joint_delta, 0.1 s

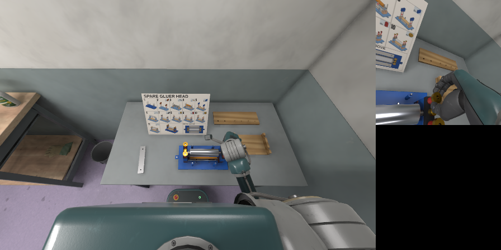R joints -19 17 -9 130 -13 -81 45, 368 -199 161, 0 1 -100, 88 -47 0, 17, tips 15 30 124, 24 62 125, 6 62 124, -10 42 59, -21 41 53. Torso joints 891. Base. Head 0 60. Camera 118 -1 796, 51 0 -86, 0 -100 0

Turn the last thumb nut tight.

R503497497497493492501484t505525491i498488496m499487495r499501498l500501498 B500500500
